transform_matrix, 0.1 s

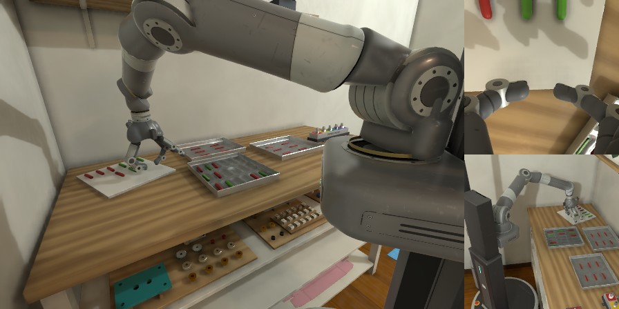R 738 -104 49, 7 -10 -99, -30 -95 8, 30, tips 0 -28 158, 30 124 157, 0 25 160, -30 125 157. Base. Camera 177 454 332, 37 -87 -32, -92 -38 -3
matrix: 0.950 -0.304 0.067 0.738 -0.297 -0.950 -0.100 -0.104 0.094 0.075 -0.993 0.049; gripper: 0.030; thumb: 0.000 -0.028 0.158; index: 0.030 0.124 0.157; middle: 0.000 0.025 0.160; ring: -0.030 0.125 0.157
base: 0.000 0.000 0.000

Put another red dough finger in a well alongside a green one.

matrix: 0.961 -0.256 0.103 0.791 -0.246 -0.964 -0.096 -0.090 0.124 0.067 -0.990 0.049; thumb: 0.000 -0.029 0.158; middle: 0.000 0.026 0.160
